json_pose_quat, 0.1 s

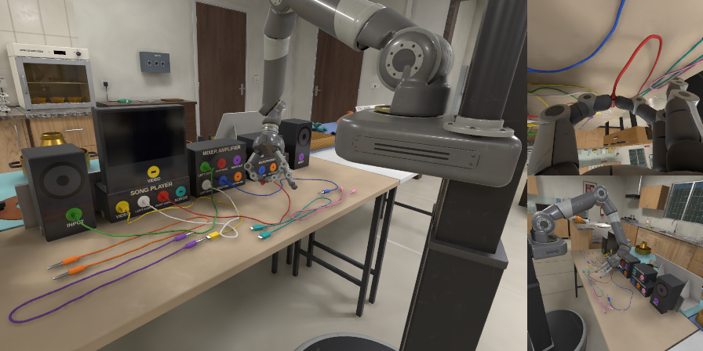R 474 -127 84, -20 46 -86, -97 -24 9, 4, tips 0 -18 158, 30 99 176, 0 10 160, -30 101 174. Base. Camera -7 718 437, 47 -82 -32, -86 -51 4
{"arm": {"position": [0.474, -0.127, 0.084], "rotation": [0.124, -0.754, 0.603, 0.229], "gripper": 0.004, "thumb": [0.000, -0.018, 0.158], "index": [0.030, 0.099, 0.176], "middle": [0.000, 0.010, 0.160], "ring": [-0.030, 0.101, 0.174]}, "base": [0.000, 0.000, 0.000]}

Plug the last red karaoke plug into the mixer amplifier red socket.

{"arm": {"position": [0.475, -0.124, 0.096], "rotation": [0.143, -0.706, 0.659, 0.218], "gripper": 0.000, "thumb": [0.000, -0.006, 0.151], "index": [0.030, 0.108, 0.170], "middle": [0.000, -0.009, 0.148], "ring": [-0.030, 0.099, 0.175]}}
